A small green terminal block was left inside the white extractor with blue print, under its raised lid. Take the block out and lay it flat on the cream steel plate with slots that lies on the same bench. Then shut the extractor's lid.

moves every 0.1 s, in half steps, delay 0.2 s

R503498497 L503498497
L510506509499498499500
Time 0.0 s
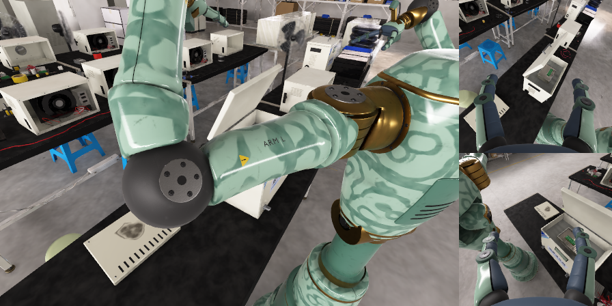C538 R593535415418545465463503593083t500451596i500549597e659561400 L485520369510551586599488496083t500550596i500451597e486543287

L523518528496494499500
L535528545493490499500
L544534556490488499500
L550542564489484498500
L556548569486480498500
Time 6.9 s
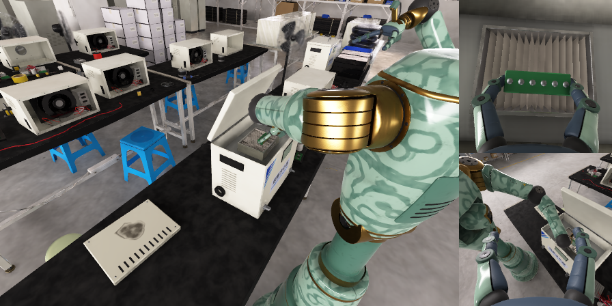C538 R594535416418545465463503593083t500450596i500549597e660561400 L537633446448578534554500584066t500542597i500465597e523572387

L499464480
L491454468
L482450454
L468450439500498500500
L456452429
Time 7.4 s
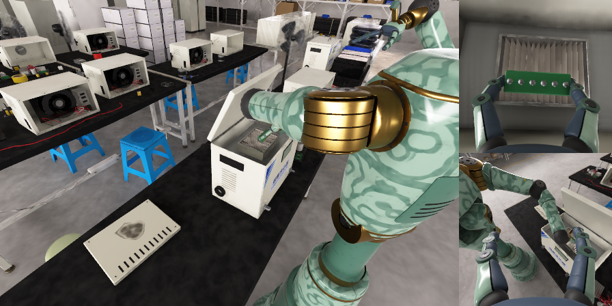C538 R594535416418545465463503593083t500450596i500549597e660561400 L536627442448578534555500584066t500542597i500464597e518568386

L446456422500496500500
L437464417
L432472417500498500500
L428480419500496500500
L422488422
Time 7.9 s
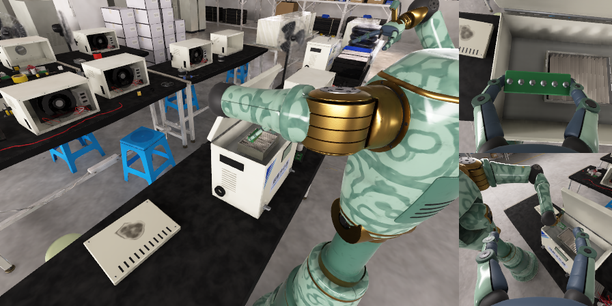C538 R593535416418545465463503593083t500450596i500549597e660561400 L522615421447578533553500585066t500542597i500464597e497561376

L418496427500496500500
L414506431
L411512434500496500500
L409518440500496500500
L409526446500496500500
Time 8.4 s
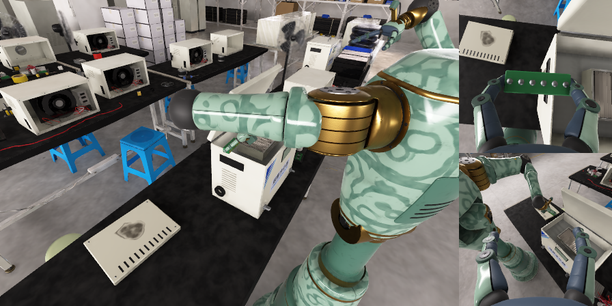C538 R593535415418545465462503593083t500450596i500549597e660561400 L500614402446578531550500587066t500542597i500465597e480557353

L409530448500496500500
L409534451500496500500
L408536456500496500500
L408538458500496500500
L409540461
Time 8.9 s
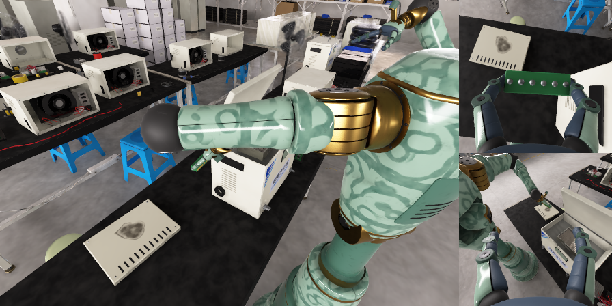C538 R593535415418545465462503593083t500450596i500549597e660561400 L475622388445578529546500589066t500542597i500465597e474554330

L409542461500496500500
L410542463
L412542467500498500500
L418542469500498500500
L423540472500496500500e502516528
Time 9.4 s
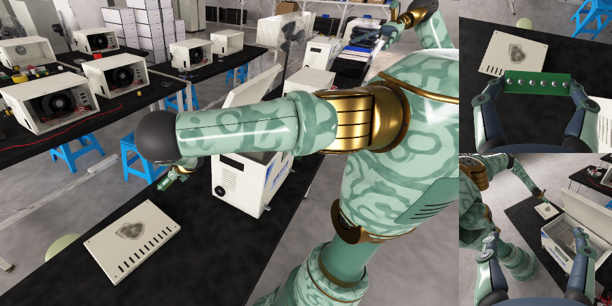C538 R593535415418545465462503593083t500450596i500549597e660561400 L449634378444578527544500590066t500542597i500465597e474553322

L430534473
L436530478
L442530478
L452524481501498501500
L472512489
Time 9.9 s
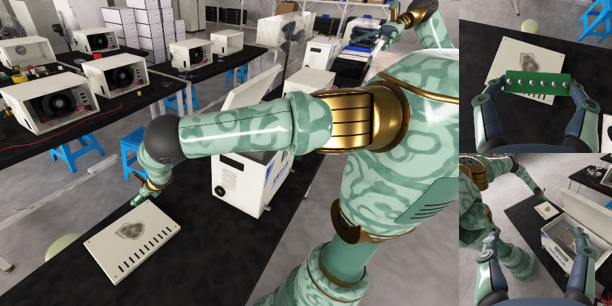C538 R593535415418545465463503593083t500450596i500549597e660561400 L429644371444579526542500591066t500542597i500465597e475558329

hold
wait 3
L503498497
L505498497
hold
L504498498
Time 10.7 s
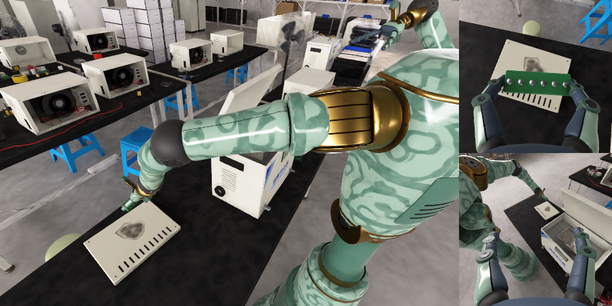C538 R593535415418545465463503593083t500450596i500549597e660561400 L423647369443578526541499591066t500542597i500465597e476563332

hold
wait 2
R503504497e496508502 L504504498e501512496
R503516497e496520502 L504516498e502526489
R503528497e495532503 L503526497e501538487
R504538498e497542503 L503536497e502546491
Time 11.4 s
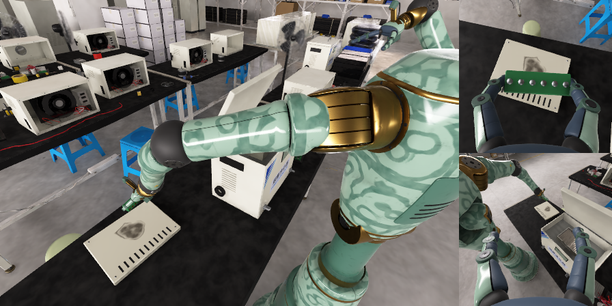C538 R593535415418545465463503593083t500450596i500549597e659562400 L424647370443578526541499591066t500542597i500465597e476564331

R504548498e499548499 L503546497e504556498
R503544497e500544500 L501544499e504552498
R503540497e499542501 L501540499e501548499
R503540497e497542503 L503538497e500546497
R503540497e497542503 L503538497e501546496
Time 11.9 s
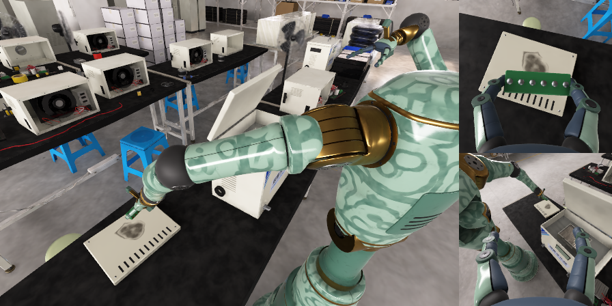C538 R593546415418545465463503593083t500450596i500549597e659573400 L424659369443578526541500591066t500542597i500465597e477576329

R503536497e496540504 L503536497e500542497
R504538498e496542504 L504536498e500542497
R503540500e497542503 L503538500e500544497
R501542499e497544503 L504542498e501548499
R503540497e497544503 L503540497e501546499
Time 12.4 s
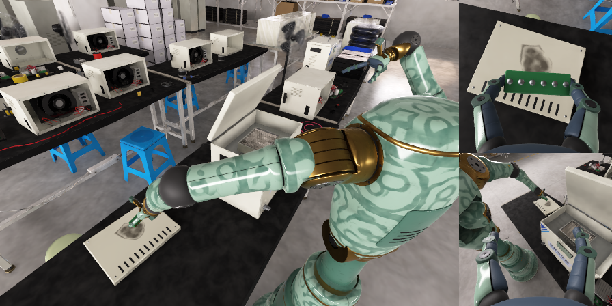C538 R593557415418545465463503593083t500450596i500549597e659584400 L424670369443578526541500591066t500542597i500465597e477588328

R503538497e497542503 L501536499e500542497
R503540497e497542503 L501536499e500544497
R503538497e497542503 L503538497e501546496
R503538497e497540503 L504536498e501546496
R503532497e499536504 L503532500e500540494
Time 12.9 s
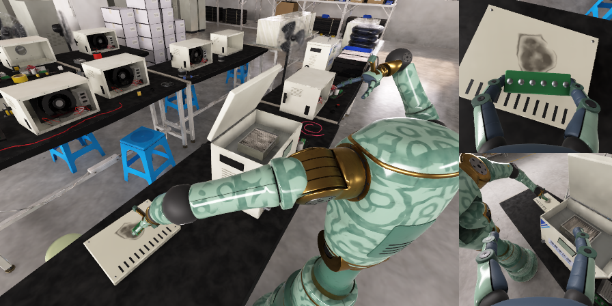C538 R593569416418545465463503593083t500450596i500549597e659596401 L424681369443578526541500591066t500542597i500465597e477600327

R503522497e495530509 L501522499e497530492
Le498516493
hold
hold
R504502498
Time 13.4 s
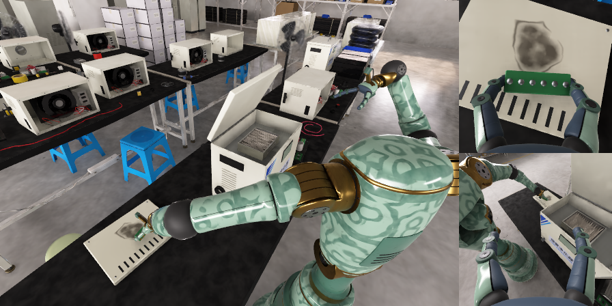C538 R593576415418545465463503593083t500450596i500549597e658604402 L424688369443578526541499591066t500542597i500465597e477609325

hold
hold
L504508498
L504520498
L501524499497500500500
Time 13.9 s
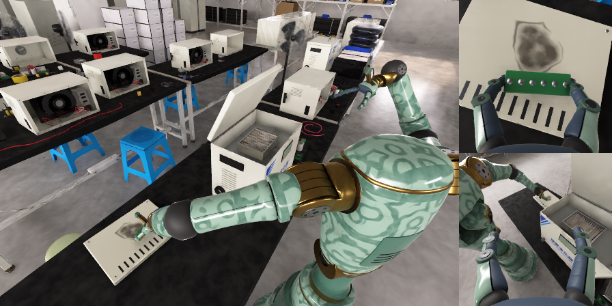C538 R593576415418545465463503593083t500450596i500549597e658604402 L424689369443578526541500591066t500542597i500465597e477609325

L501522499
L504516498
L503512497t500481500i500530495
L503508497t500492501i500513500
Lt500501500i500499500
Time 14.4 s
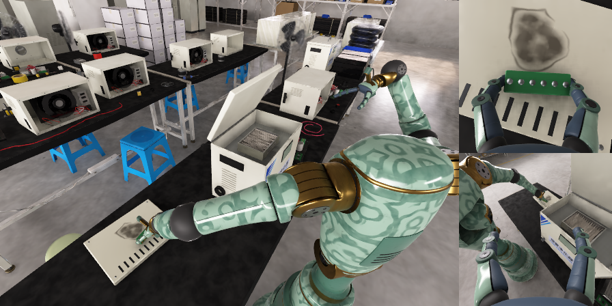C538 R593576415418545465463503593083t500450596i500549597e658604402 L424694369443579525541501591066t500542597i500465597e479614327

Lt500502500i500497500
Lt500504500i500496500
Lt500507500i500487500
Li500489500
Lt500502500
hold
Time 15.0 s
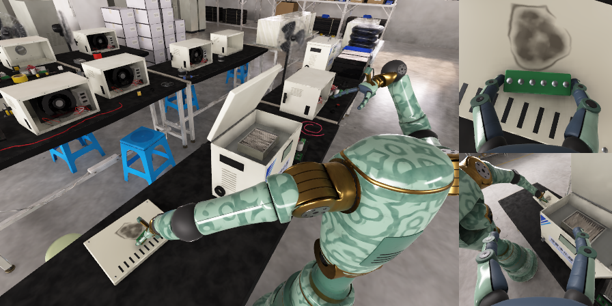C538 R593576415418545465463503593083t500450596i500549597e659604402 L424695369443579525541501591079t500548596i500458597e479616328

hold
R479492505500506500500t500506500i500491500 L508480497
R453484514501512499500t500512500i500488500 L514462494
R433478521501518499500t500511500i500489500 L521448489
R422474524501522499500t500509499i500490499 L529444486
R414468527500528497500t500507500i500489500 L532442485
